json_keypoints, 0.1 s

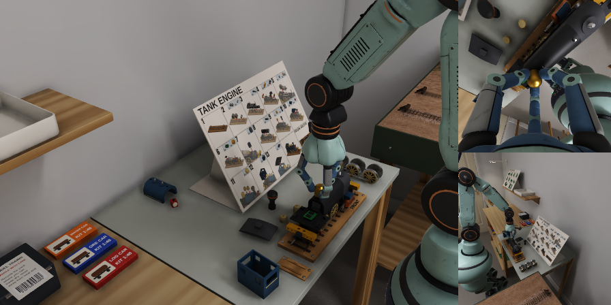R 227 -148 129, 0 -2 -100, -99 15 -1, 19, tips 0 -17 146, 15 8 146, -16 9 145. Base. Camera 191 708 744, 24 -82 -52, -96 -26 -3
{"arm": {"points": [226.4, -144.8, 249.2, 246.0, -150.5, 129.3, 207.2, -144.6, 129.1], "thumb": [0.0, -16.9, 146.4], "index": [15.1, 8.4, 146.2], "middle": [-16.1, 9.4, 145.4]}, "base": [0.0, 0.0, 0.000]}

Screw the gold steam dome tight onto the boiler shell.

{"arm": {"points": [226.9, -144.8, 248.2, 238.2, -151.6, 128.3, 214.9, -143.5, 128.2], "thumb": [0.0, -6.7, 142.1], "index": [0.7, 1.8, 138.9], "middle": [-4.5, 1.1, 139.3]}, "base": [0.1, 0.0, 0.000]}
